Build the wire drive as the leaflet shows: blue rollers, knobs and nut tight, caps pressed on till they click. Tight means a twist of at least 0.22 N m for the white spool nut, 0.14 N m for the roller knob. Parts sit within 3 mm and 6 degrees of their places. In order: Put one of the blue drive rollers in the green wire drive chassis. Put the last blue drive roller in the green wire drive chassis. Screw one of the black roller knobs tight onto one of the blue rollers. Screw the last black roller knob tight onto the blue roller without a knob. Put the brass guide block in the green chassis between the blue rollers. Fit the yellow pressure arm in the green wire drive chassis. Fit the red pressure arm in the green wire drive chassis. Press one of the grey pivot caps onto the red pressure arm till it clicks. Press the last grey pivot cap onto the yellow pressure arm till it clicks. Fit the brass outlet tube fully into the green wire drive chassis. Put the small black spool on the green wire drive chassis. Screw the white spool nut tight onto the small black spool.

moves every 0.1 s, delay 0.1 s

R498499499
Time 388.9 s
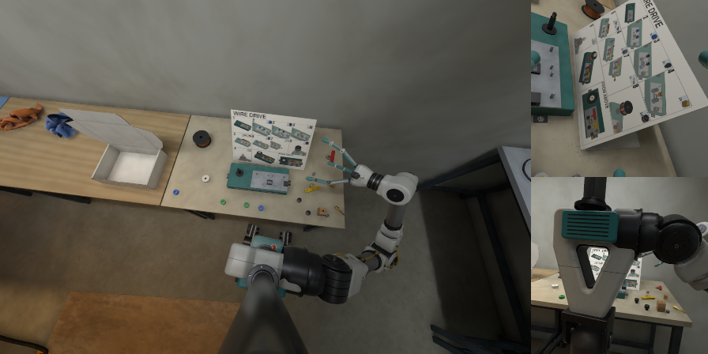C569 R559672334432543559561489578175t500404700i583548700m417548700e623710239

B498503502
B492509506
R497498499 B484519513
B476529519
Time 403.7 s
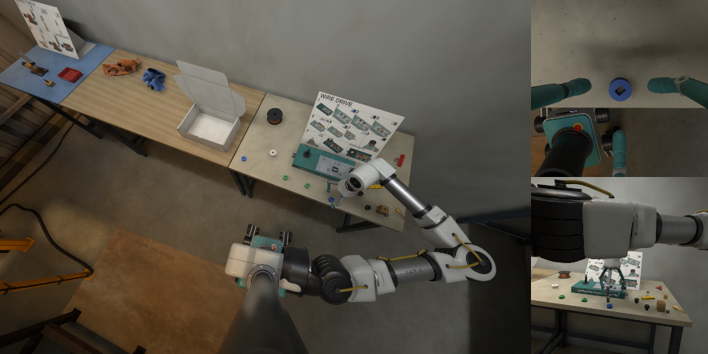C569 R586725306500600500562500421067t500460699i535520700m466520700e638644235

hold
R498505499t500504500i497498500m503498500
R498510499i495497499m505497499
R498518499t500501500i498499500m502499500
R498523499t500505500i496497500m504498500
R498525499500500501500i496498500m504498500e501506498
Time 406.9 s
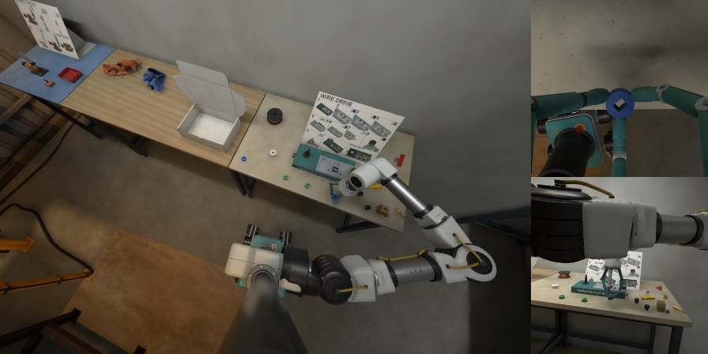C569 R587723307500600500559501419025t500481699i517510699m484509699e638644235

R513483535499522499500
R514492537500524499500
R514496538500524499500
R514499538500524500500
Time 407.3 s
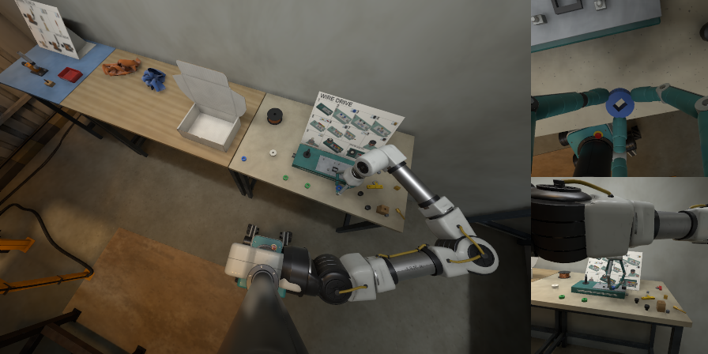C569 R591715317500600499540500409025t500481699i517510699m484509699e636639241

R514500537500524500500
R514500536501523499500
R512501532501521499500
R511501528501518499500i485492495m514492495
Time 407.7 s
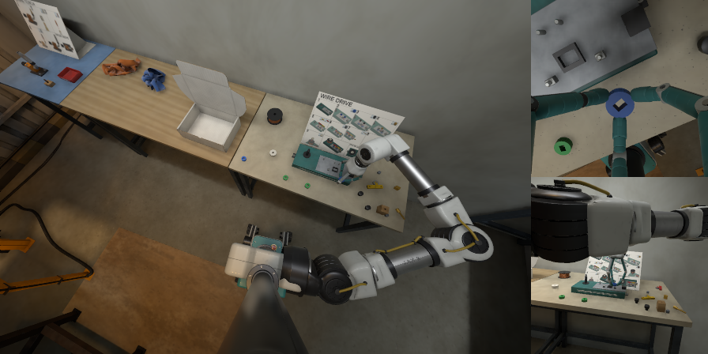C569 R596715328500600499516499401025t500481699i517510699m484509699e634638249

R508502523501515500500
R506502518501512500500
R503503511
R501503506
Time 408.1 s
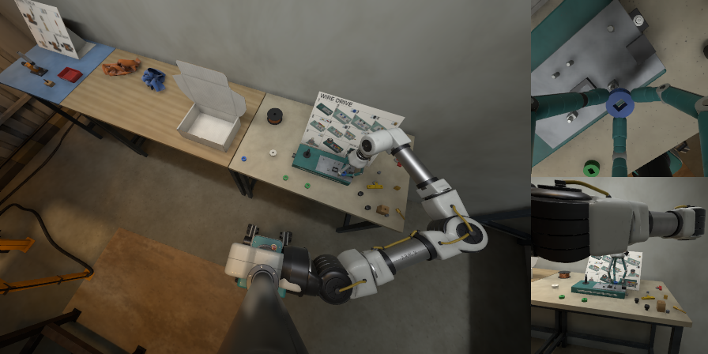C569 R599716336500600500498500400025t500482699i517510699m484509699e633637254

hold
hold
hold
hold
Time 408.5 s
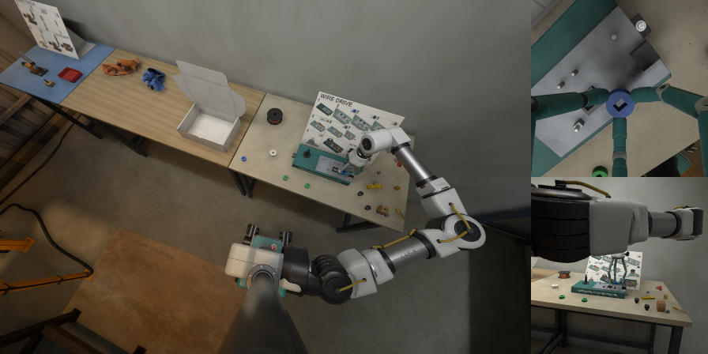C569 R600717338500600500495500400025t500482699i517510699m484509699e632638255

R498501499500501500500
R498503500500502500500
R497505500e499502503
R497506500499503501500
R497507500
R498507500
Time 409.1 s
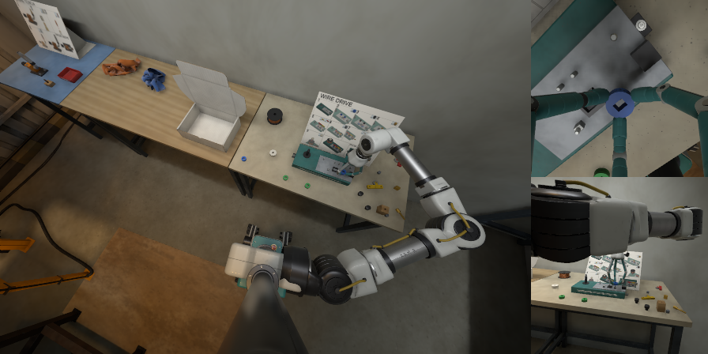C569 R600718338500600500493500400025t500482699i517510699m484509699e632637255

R498507500500501500500
R498507499
R498506499
R498507499
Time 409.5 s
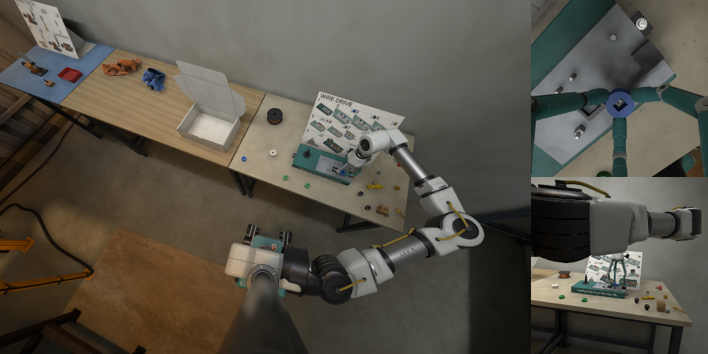C569 R600720339499600499491499400025t500482699i517510699m484509699e632638256

R498507499
R498507499
R498507499t500509497i485492494
R498507499
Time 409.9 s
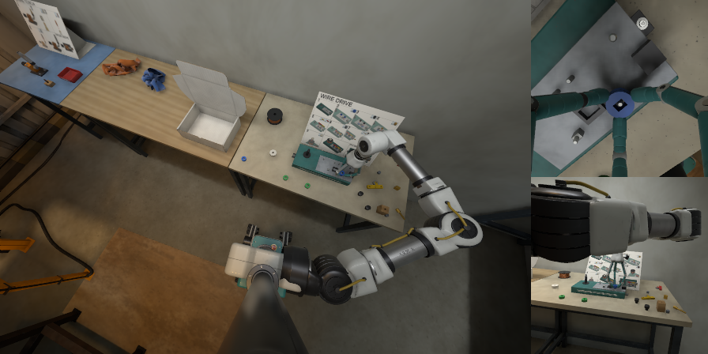C569 R600722339499600499491499400025t500482699i517510699m484509699e632639256

R498507499
R498506499
R498505499
hold
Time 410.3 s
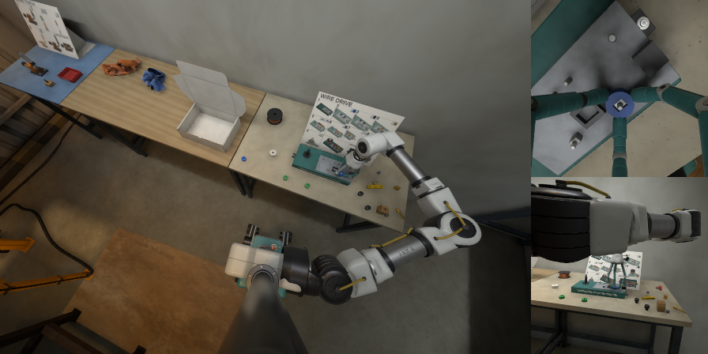C569 R600725339499600499491499400025t500481699i517510699m484509699e632639256

Rt500511498i483491494m516490494
Rt500512497i481489493m518489493
Rt500514496i479488492m520488491
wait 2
Rt500507498i489494496m510494496
Rt500500501i500500501m500500501
R498501499t500499500i501500500m499500500
R498499499t500498500i501501500m499500500
R498494499t500498500i501501500m499501500
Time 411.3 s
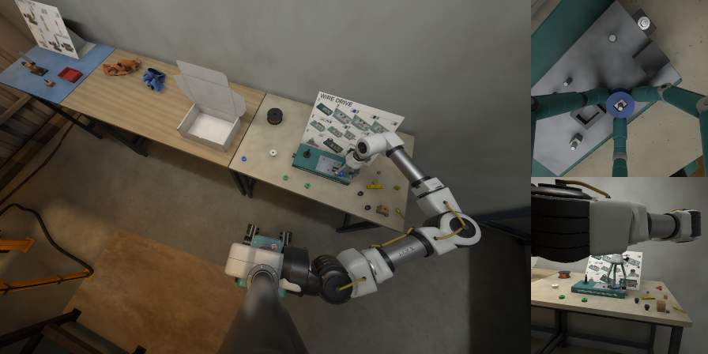C569 R600725339499600500491500400027t500481699i518511699m483510699e632640257

R497487499t500500499i499500500m501500500
R491478501t500497500i503502500m497502500
R482473503t500498500i502501500m498501500
R465476507500501500500t500495501i503501500m495502500
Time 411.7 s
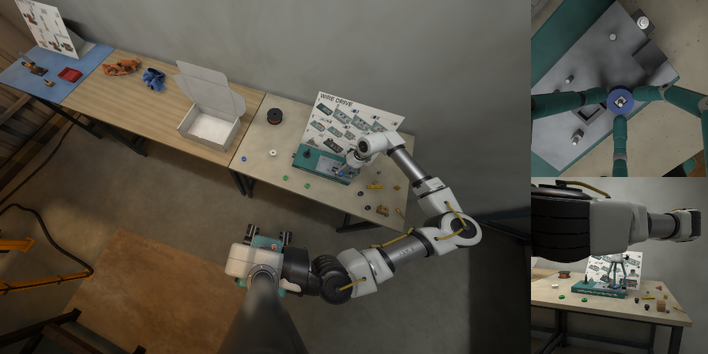C569 R599722339499600499491499400030t500479699i519512699m482511699e632639256

R450484510500502500500i502501500e486491528
R437492512500502500500t500496500i503502500m496502500e482490535
R431497514500503500500
R427499514500503500500t500497500i503501500m497502500
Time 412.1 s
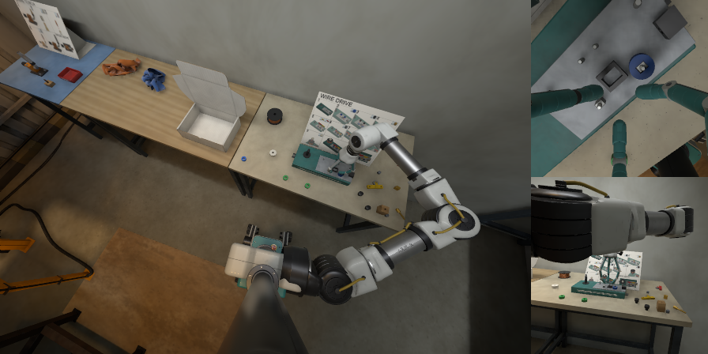C569 R587716342499600500490500401040t500473699i523513699m477513699e628635263

R426500514500503500500t500497500i503501500m497502500
R426500515
R426500515500503500500t500498500i502501500m498501500e466497544
R426500514e463497543
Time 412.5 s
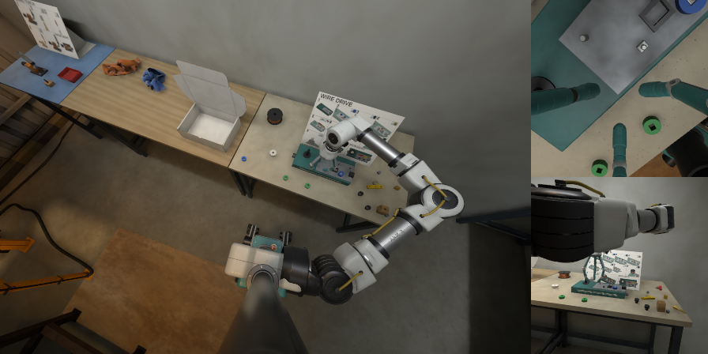C569 R565716347500600499487499401048t500470699i526515699m474515699e619632278

R426500514500503500500t500498500i502501500m498501500e461496541
R427500515501503500500t500498500
R426500515t500497500i502501500m498501500
R426501514501503500500
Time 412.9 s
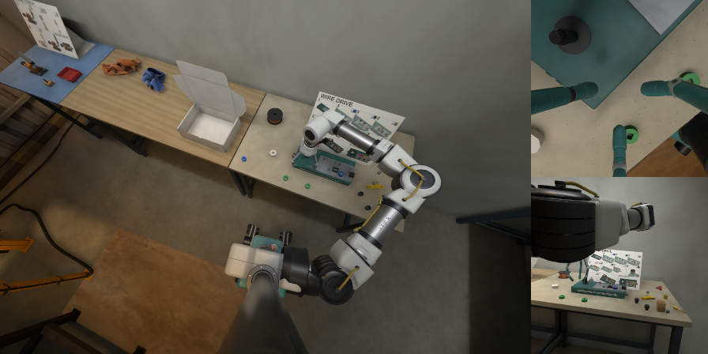C569 R544715351500600499484499401052t500468699i528516699m472516699e606629292

R426500514t500498500i502501500m498501500
R426500515500503500500
R427500515t500498500i502502500m498501500
R427500515500503501500
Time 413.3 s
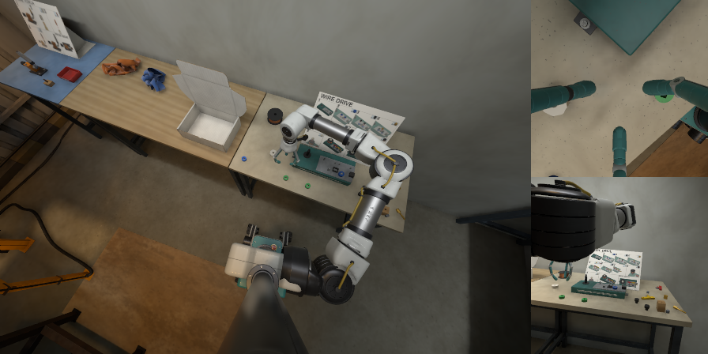C569 R522716356500600499481500402057t500465699i530517699m470517699e590628304

R426500514501503501500t500498500i502501500m498501500e445505524
R426501514
R426501514501502500500t500497500i502501500m497501500
R427501515501503500500m498501500
